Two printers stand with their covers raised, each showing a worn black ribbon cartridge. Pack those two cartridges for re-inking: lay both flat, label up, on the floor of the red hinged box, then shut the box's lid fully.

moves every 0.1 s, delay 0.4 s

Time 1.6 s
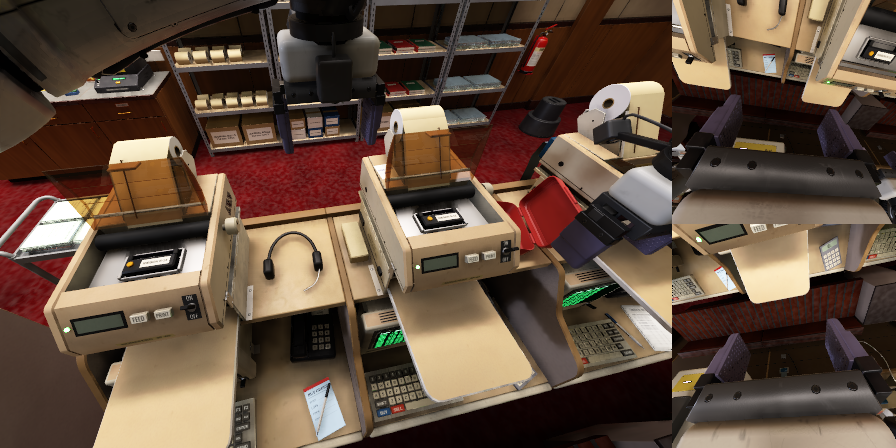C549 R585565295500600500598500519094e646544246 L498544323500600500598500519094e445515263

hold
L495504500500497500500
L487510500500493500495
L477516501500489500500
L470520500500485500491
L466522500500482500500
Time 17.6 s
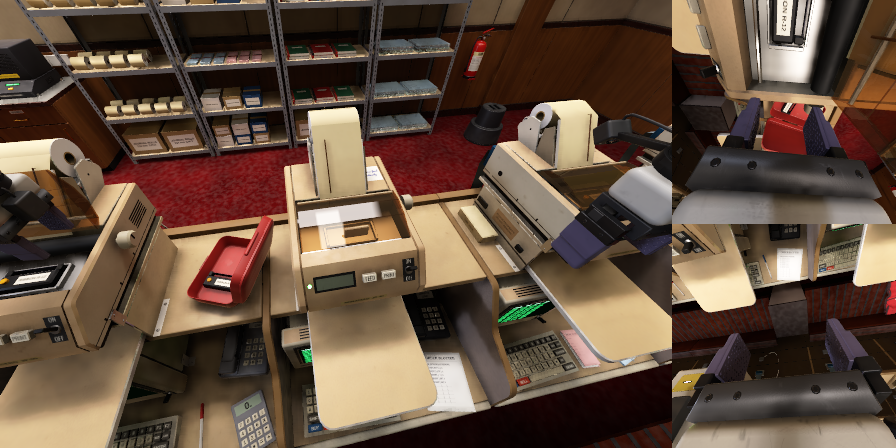C549 R585565295500600500598500519094e646544246 L369587313500600500490500600055e369543230

L480530505
L490523507
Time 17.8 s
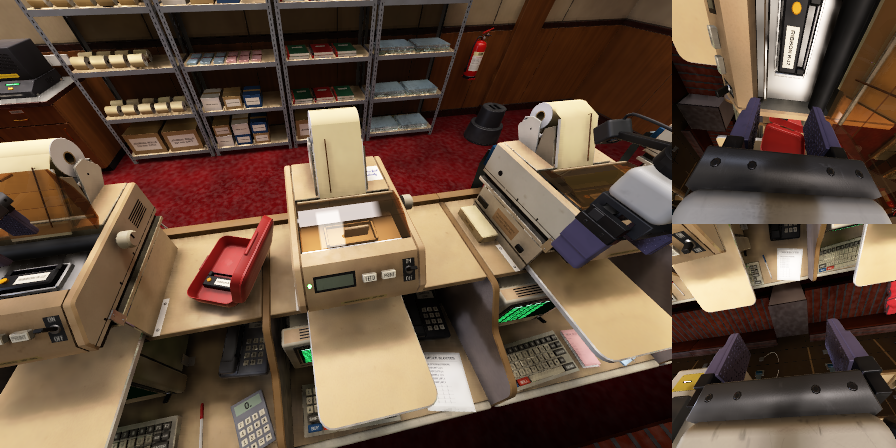C549 R585565295500600500598500519094e646543246 L358587309500600500486500599055e367545228

L497512506500500500500
hold
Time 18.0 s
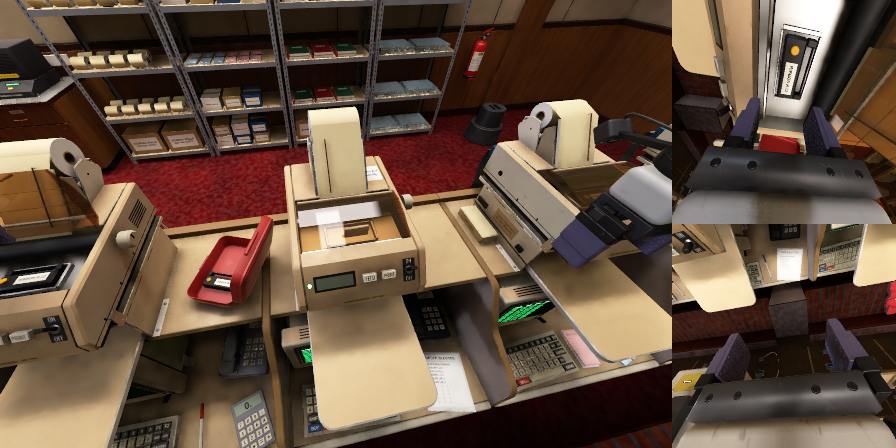C549 R585565295500600500598500519094e646543246 L349593308500600500482500598055e366549229

hold
hold
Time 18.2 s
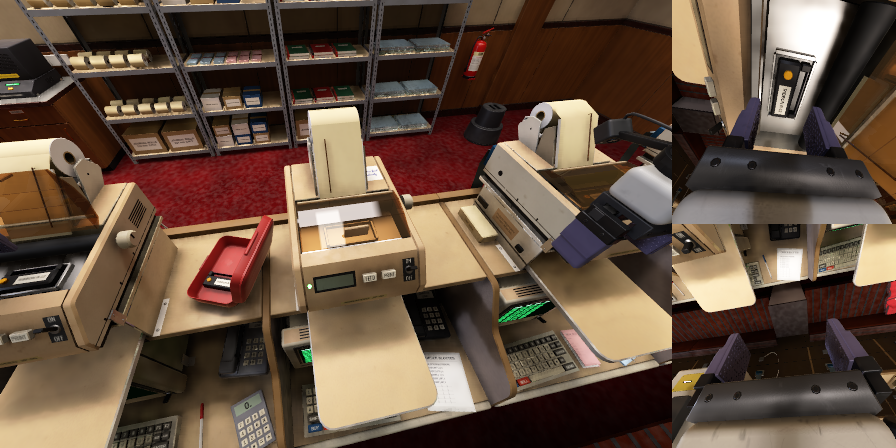C549 R585565295500600500598500519094e645543246 L346599309500600500482500598055e367551231

hold
L495509498
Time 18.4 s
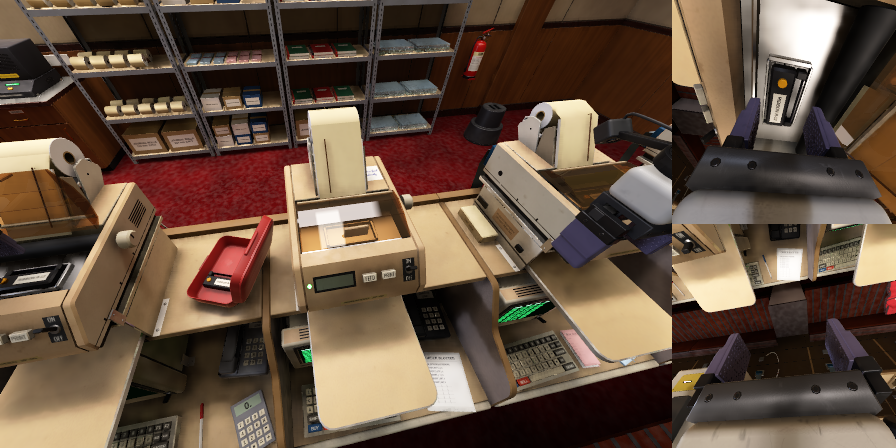C549 R585565295500600500598500519094e645543246 L345601310500600500482500598055e367552232

L491518497
L493521498
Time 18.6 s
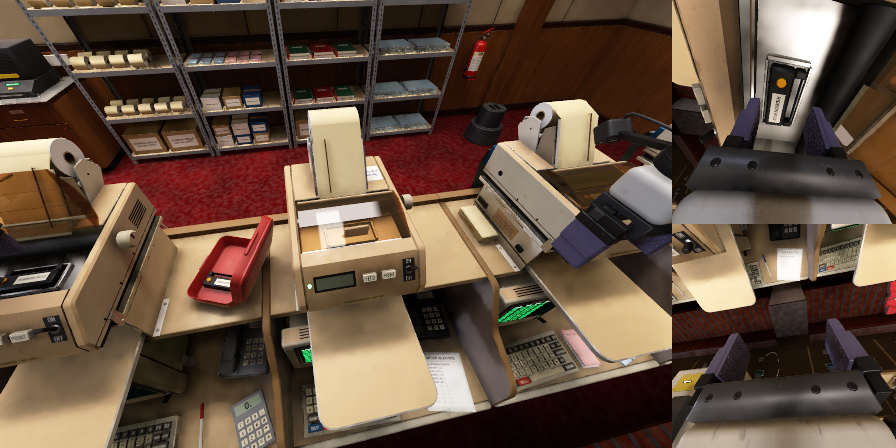C549 R585565295500600500598500519094e645543246 L345601310500600500482500598055e367552232

L497519500
L499516500
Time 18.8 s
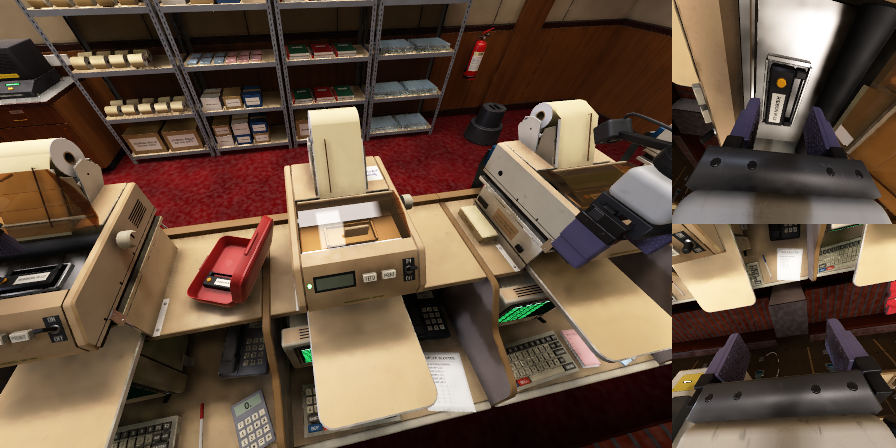C549 R585565295500600500598500519094e645543246 L345602310500600500482500598055e367552231

L499513499
L500507500
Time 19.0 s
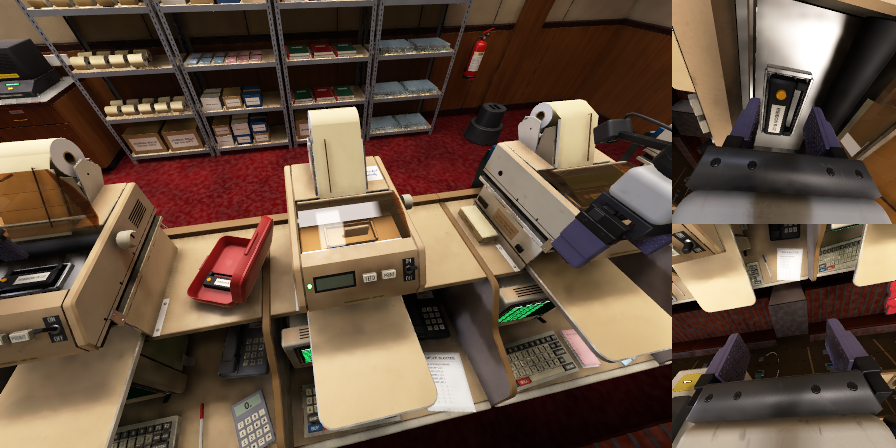C549 R585565295500600500598500519094e645543247 L343607310500600500482500598055e366555232

hold
L500500500
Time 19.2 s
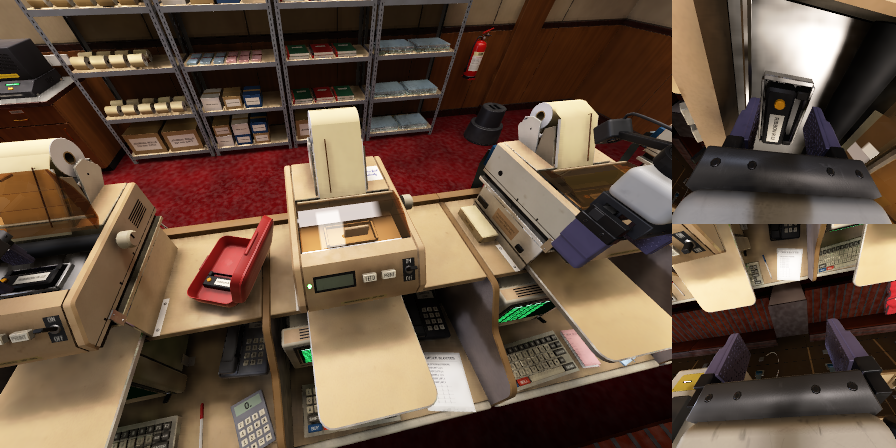C549 R585565295500600500598500519094e645543246 L343610310500600500482500598055e366556232

L500500500500500500484
hold
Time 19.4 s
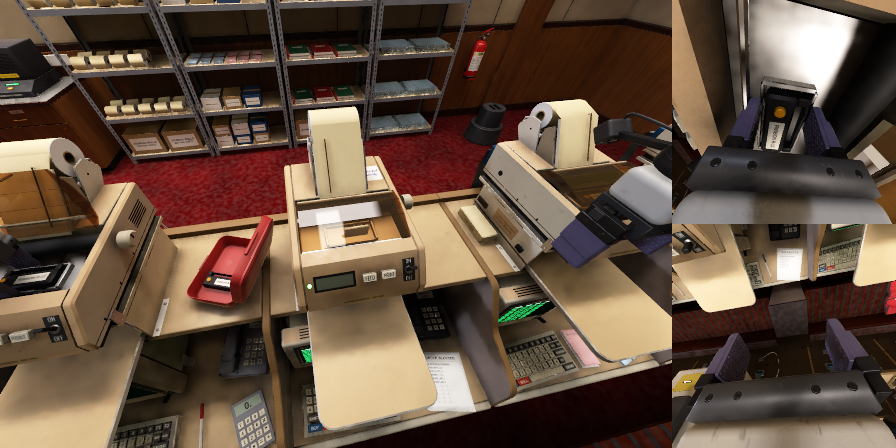C549 R585565295500600500598500519094e645543246 L342612310500600500482500598055e366557232

L500500500
hold
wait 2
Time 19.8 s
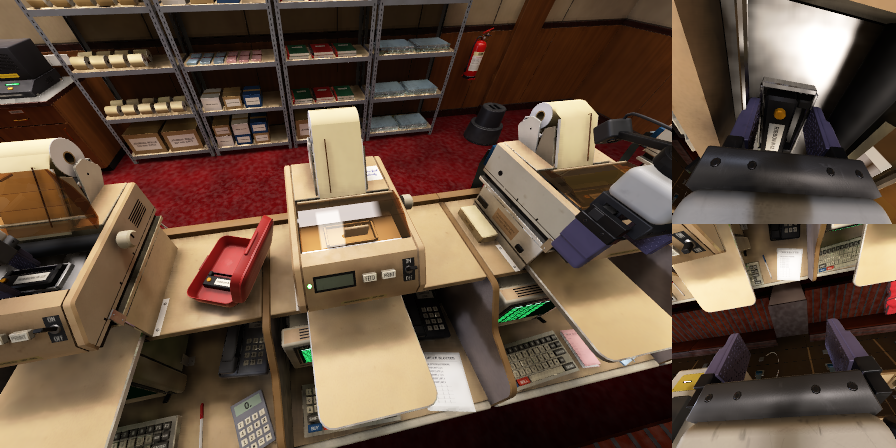C549 R585565295500600500598500519094e645543246 L343612310500600500482500598055e366557232

hold
hold
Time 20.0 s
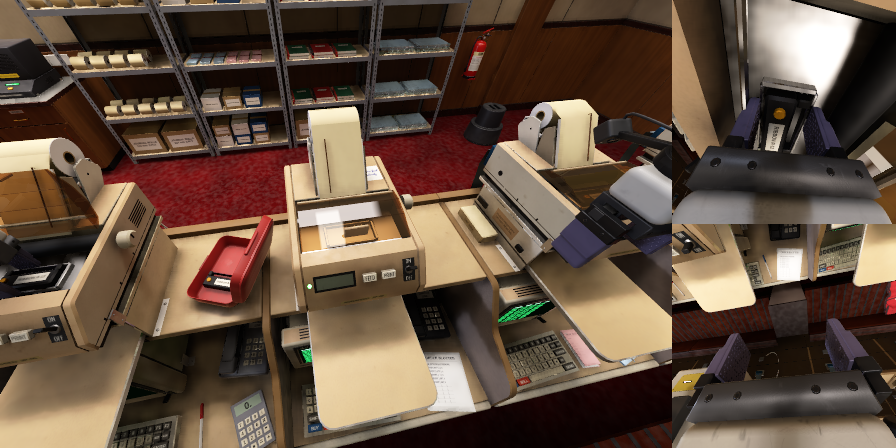C549 R585565295500600500598500519094e645543246 L343612310500600500482500598046e366557232

L500489500
L500476500
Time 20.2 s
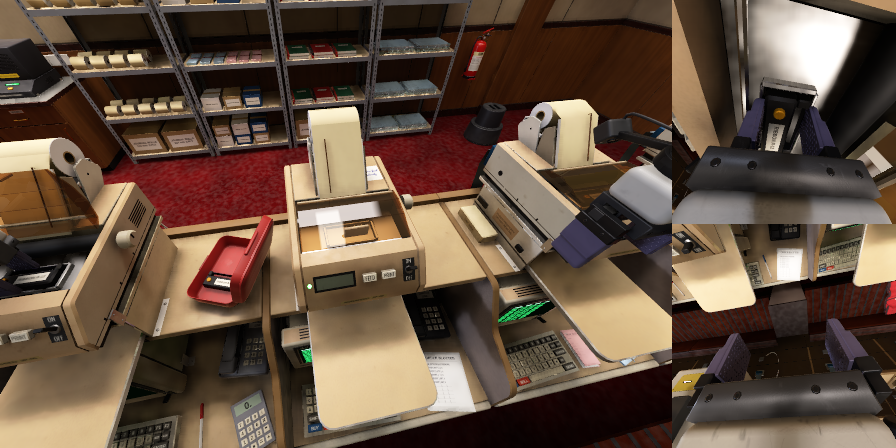C549 R585565295500600500598500519094e645543246 L343612310500600500482500598043e366557232

L506463498
L515458495500501499500
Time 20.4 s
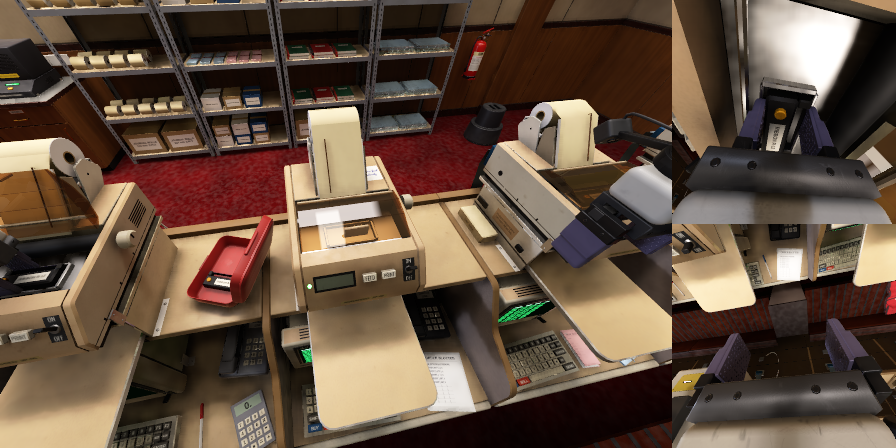C549 R585565295500600500598500519094e645543246 L342612310500600500482500598043e366557232

L527461497500502499500
L537466504500503500500
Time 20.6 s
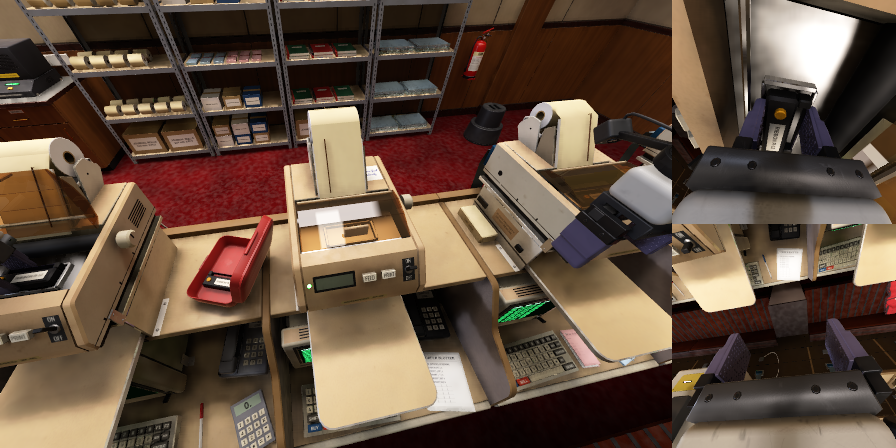C549 R585565295500600500598500519094e645543247 L343608309500600500482500598043e366555231

L545475512500504500500
L548483516499505500500
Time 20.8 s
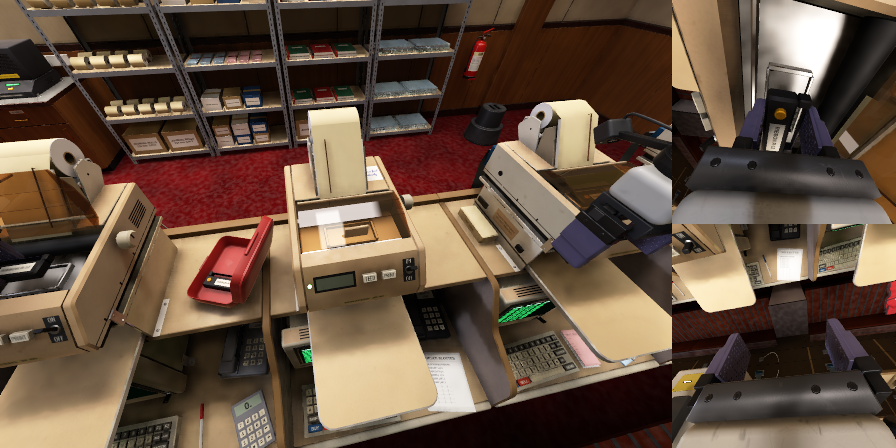C549 R585565295500600500598500519094e646543246 L346599308500600500482500598043e366552229

L548491520499506500500
L548497523500506500500
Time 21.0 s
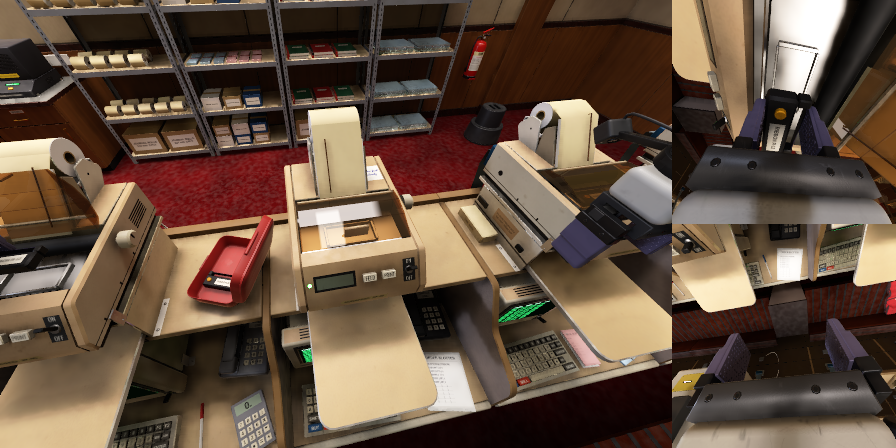C549 R585565295500600500598500519094e646543246 L353591309500600501484499599043e366548228

L547503524500506499500
L547508525500506499500
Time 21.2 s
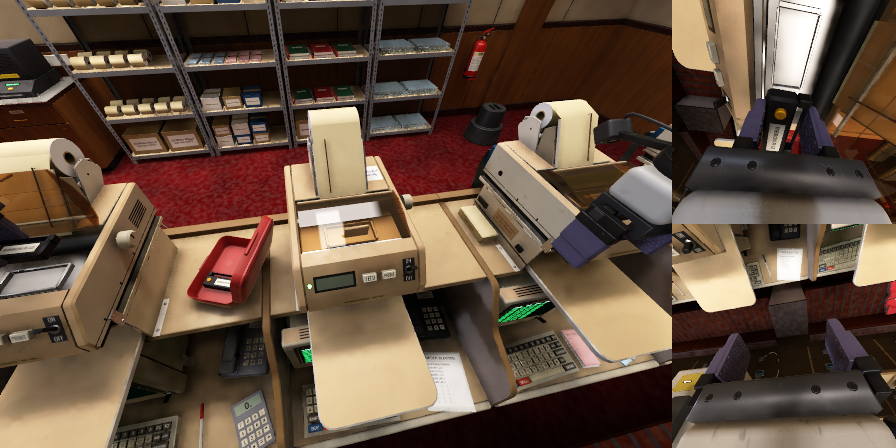C549 R585565295500600500598500519094e645543247 L363587312500600500488500599043e369546231

L545513527501506500500e520499528
L543517527501506500500e522501529
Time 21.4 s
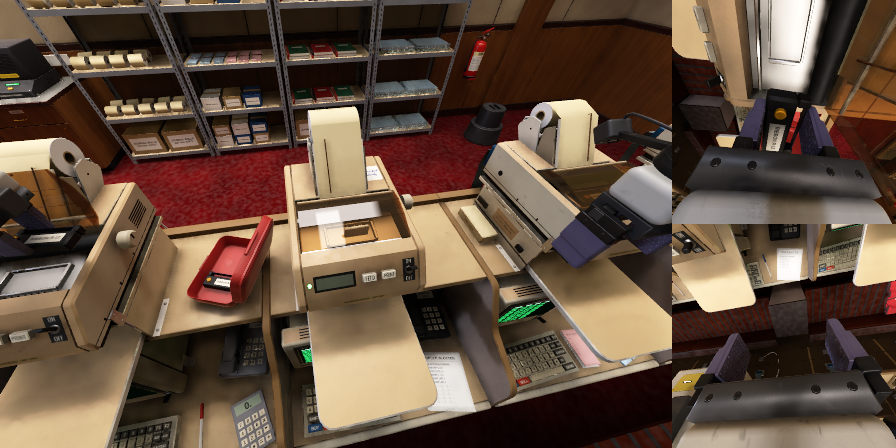C549 R585565295500600500598500519094e645543246 L374586317500600500492500600043e372545236

L540522527500506499500e523506529
L537527526500506499500
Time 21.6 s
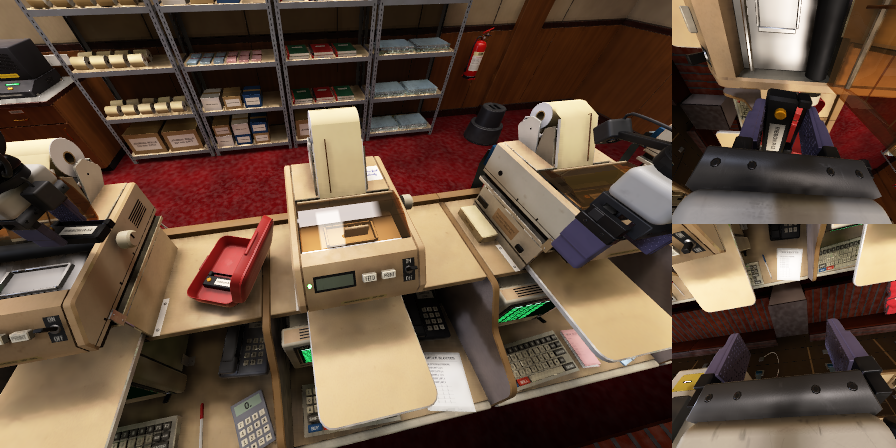C549 R585565295500600500598500519094e645543247 L384588322500600500497500600043e375544241

L534531526500506500500
L531535525500506500500
